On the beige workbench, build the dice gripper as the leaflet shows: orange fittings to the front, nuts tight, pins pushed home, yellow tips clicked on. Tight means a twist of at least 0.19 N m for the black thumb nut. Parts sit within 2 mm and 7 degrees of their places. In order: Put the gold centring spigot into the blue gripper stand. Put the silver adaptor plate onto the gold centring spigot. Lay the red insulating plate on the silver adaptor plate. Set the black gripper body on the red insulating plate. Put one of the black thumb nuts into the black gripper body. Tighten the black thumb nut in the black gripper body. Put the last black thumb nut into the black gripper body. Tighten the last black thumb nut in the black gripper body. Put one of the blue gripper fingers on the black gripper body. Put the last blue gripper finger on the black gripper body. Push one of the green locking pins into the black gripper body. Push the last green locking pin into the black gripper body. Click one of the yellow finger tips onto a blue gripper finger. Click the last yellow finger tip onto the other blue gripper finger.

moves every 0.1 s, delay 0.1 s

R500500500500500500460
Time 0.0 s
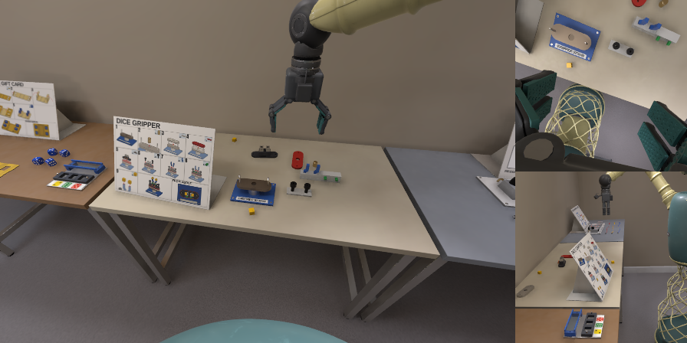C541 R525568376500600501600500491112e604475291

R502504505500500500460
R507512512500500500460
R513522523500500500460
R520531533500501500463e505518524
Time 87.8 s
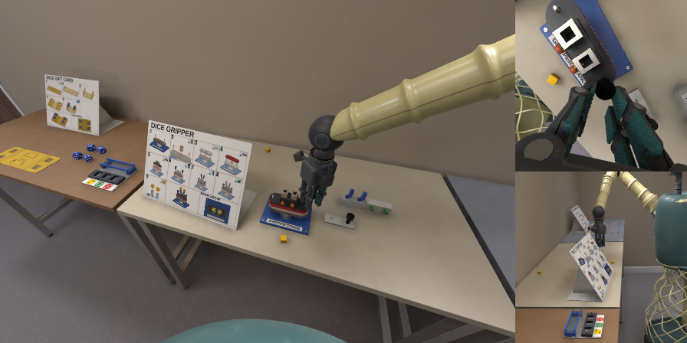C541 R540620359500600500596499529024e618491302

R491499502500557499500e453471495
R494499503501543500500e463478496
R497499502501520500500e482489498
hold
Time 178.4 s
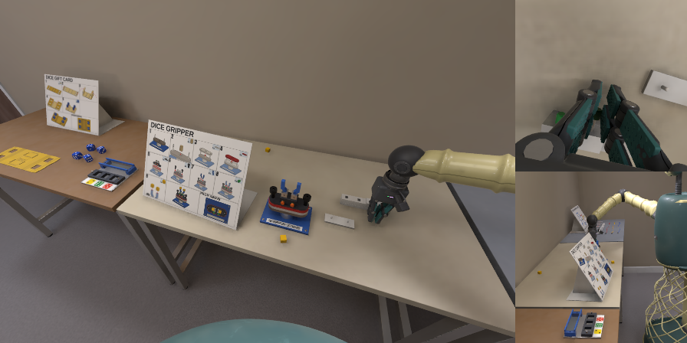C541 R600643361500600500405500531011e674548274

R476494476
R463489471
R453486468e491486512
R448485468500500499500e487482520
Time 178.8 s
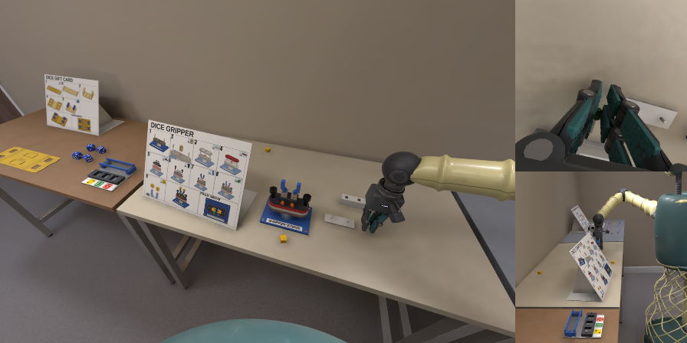C541 R587640349500600501405500531011e674547272

R446484471e483478526
R443483476e476474534
R441483482e470470540
R440483491e461468546
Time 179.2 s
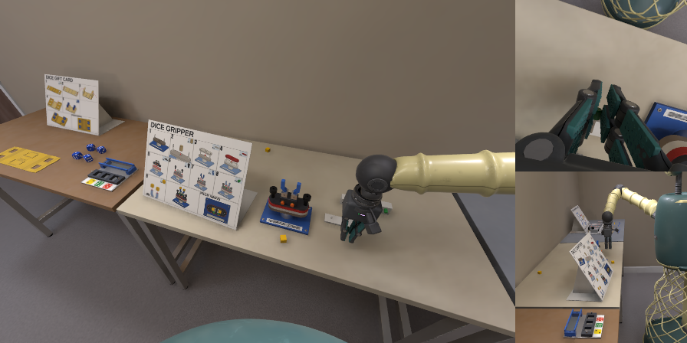C541 R564633338502600501405501531011e666537284

R439483499e455468548
R439484506500501501500e450471548
R441484511e449476544
R449485518500500501500e455483537
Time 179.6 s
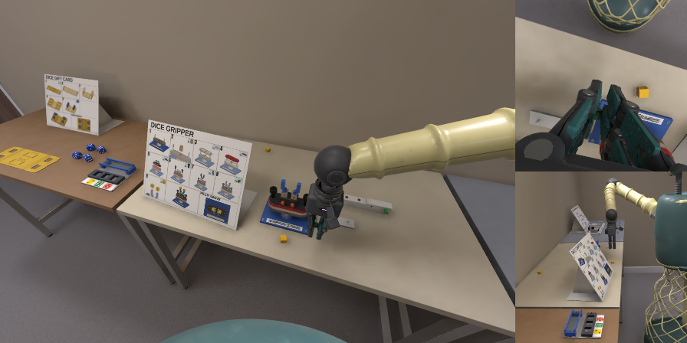C541 R538626337502600501405501532011e647523304

R460488524e464490528
R477492526e479497517
R492495524e491501508
R499497515e498502503
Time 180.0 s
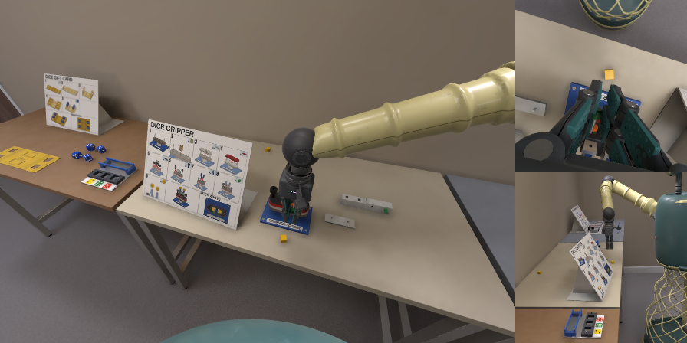C541 R524621347501600501405501531011e631517316

hold
R499500501
hold
hold
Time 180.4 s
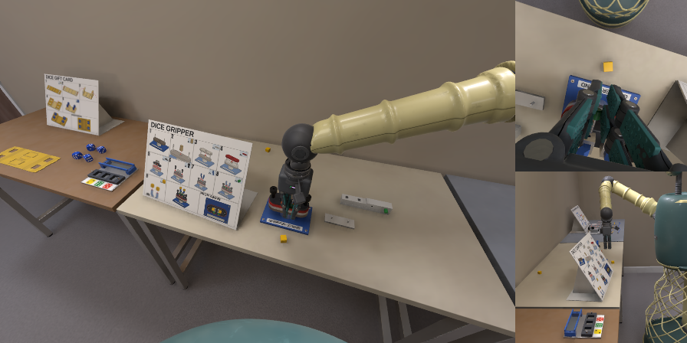C541 R524621350501600501405500532011e630518317

R500499501499500501500
R501498503498499502500
hold
R501500503
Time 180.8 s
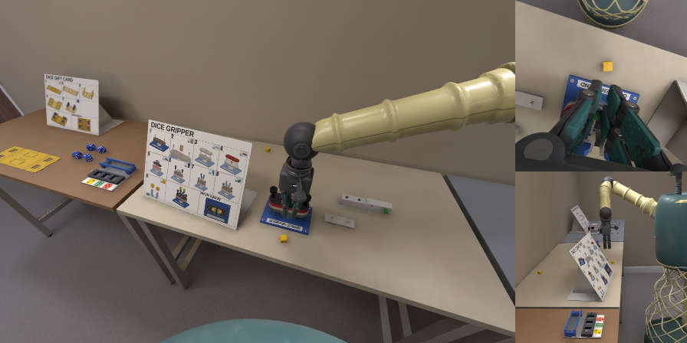C541 R524620351499600499405499531011e631519317

R500500504
R500499505
R501499505
R499500499
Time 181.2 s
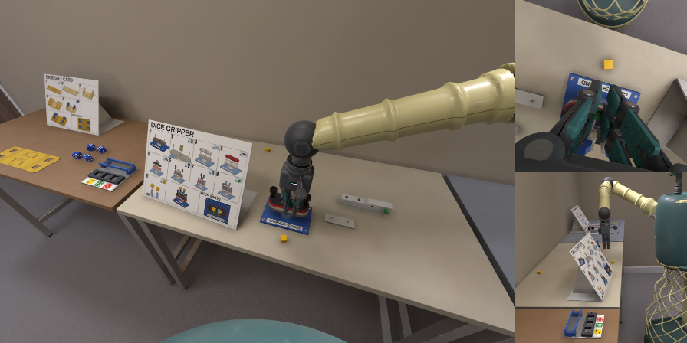C541 R524620352499600499405499531011e632519317

hold
hold
hold
hold
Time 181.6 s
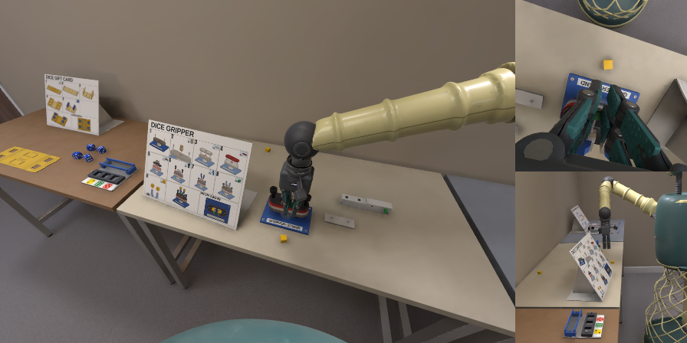C541 R524620351499600500405499531011e632519317

hold
hold
R499499498
R499500497
R499500496
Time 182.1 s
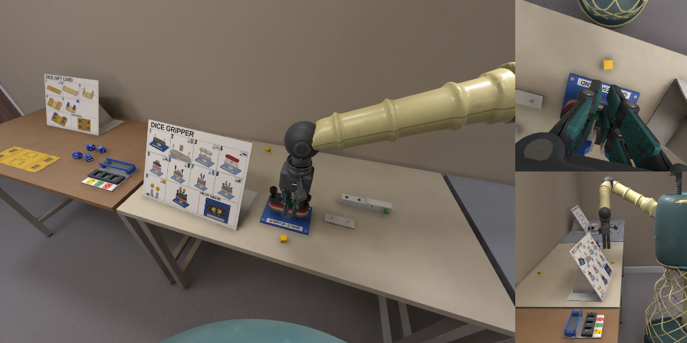C541 R524620351499600499405499531011e632519317

hold
R499499499
hold
hold
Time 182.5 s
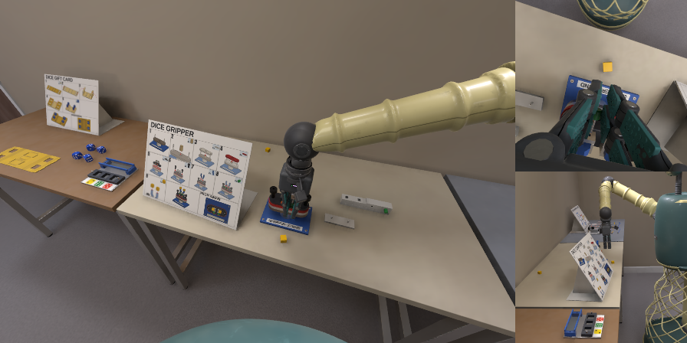C541 R524620350499600500405499531011e631519317

hold
R500500500
R501500502
R501500504
R501500505
R502500505501500499500
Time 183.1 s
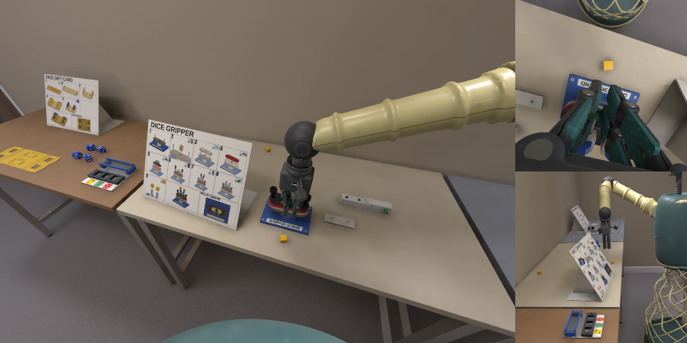C541 R524620351499600499405499531011e632519317

R502500505
R501500505
R501500506
R502500506
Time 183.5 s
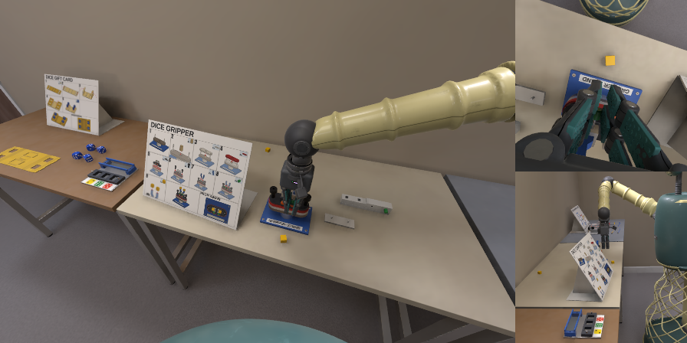C541 R525620354500600500405500531011e631519317

R502499505
R501499505
R501500505
R501500505
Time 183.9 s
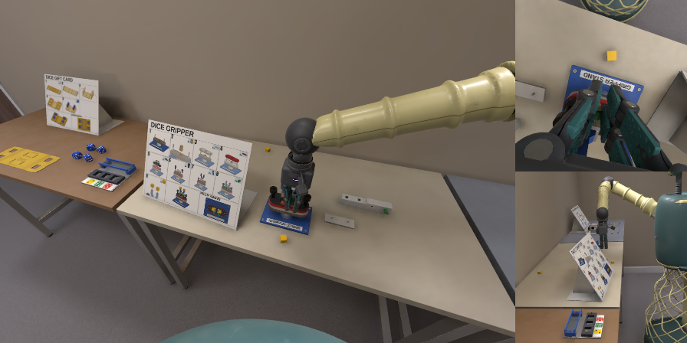C541 R526620356500600500405500531011e631519317

R502500505e503505501
R501499504e503505501
Re501502500
R500500500
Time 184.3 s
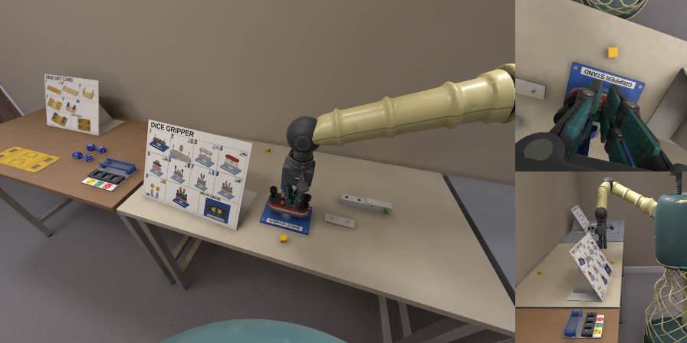C541 R526620358499600500405500531011e632521318

hold
hold
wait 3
R499500500500500500510
R499500500500500500508
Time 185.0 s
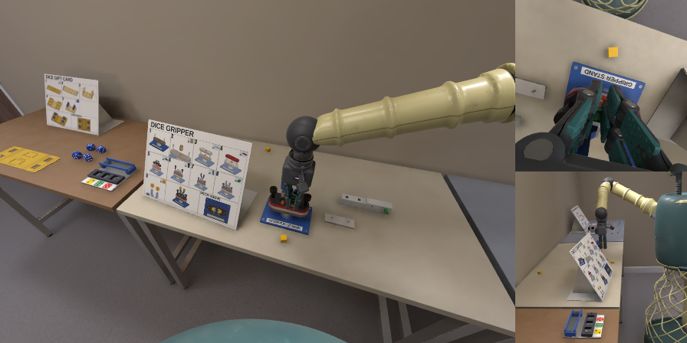C541 R526620357500600500405500531011e632520317

hold
hold
R500499500
hold
R499500499
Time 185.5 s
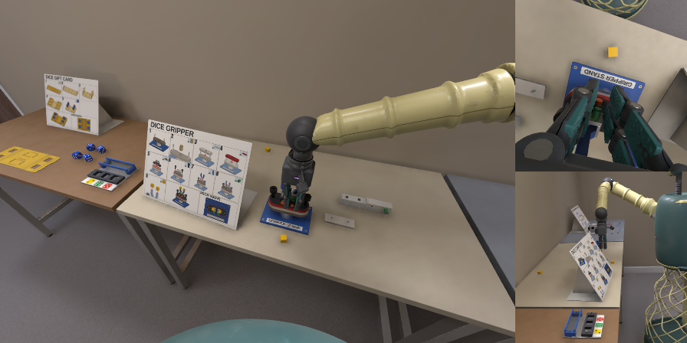C541 R526620357500600500405500531019e632520317

R498500493
R496499487
R495491485
R496484486
